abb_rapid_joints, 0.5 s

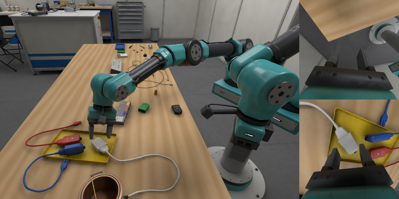R joints -4 77 28 -10 57 108, 921 -190 850, 33 20 -92, 93 -26 27, 53. L joints -12 40 93 -26 52 146, 678 191 970, 4 0 -100, -89 -46 -3, 48. Camera 1054 299 1324, -50 -67 -55, -81 59 2
T_ROB_R: MoveAbsJ [-3.9,77.2,27.6,-10.2,56.7,107.9], vmax, fine, tool0;
T_ROB_R: g_MoveTo 53.3;
T_ROB_L: MoveAbsJ [-11.7,39.9,92.9,-26.0,52.3,145.5], vmax, fine, tool0;
T_ROB_L: g_MoveTo 48.1;

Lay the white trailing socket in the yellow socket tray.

T_ROB_R: MoveAbsJ [-4.4,59.5,54.0,-11.6,48.3,110.6], vmax, fine, tool0;
